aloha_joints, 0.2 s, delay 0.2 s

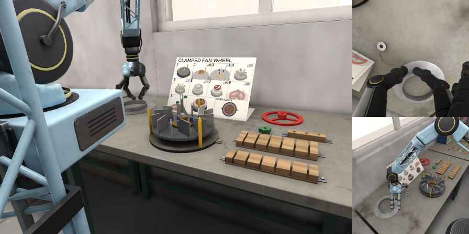R joints 4 52 27 90 -29 45 -75, 777 181 103, -1 1 -100, -34 94 1, 12, tips 0 -18 176, 30 124 157, 0 16 178, -30 122 160. Torso joints 609. Base. Camera -235 -378 400, 88 31 -35, 31 -95 -6
[0.067, 0.906, 0.467, 1.569, -0.506, 0.794, -1.314, 0.08, 0.000, -0.018, 0.176, 0.030, 0.124, 0.157, 0.000, 0.016, 0.178, -0.030, 0.122, 0.160, 0.609, 0.000, 0.000, 0.000]

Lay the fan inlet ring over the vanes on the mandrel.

[-0.069, 1.097, 0.454, 1.202, -0.506, 0.941, -1.320, 0.08, 0.000, -0.019, 0.176, 0.030, 0.124, 0.158, 0.000, 0.017, 0.178, -0.030, 0.124, 0.157, 0.609, 0.000, 0.000, 0.000]
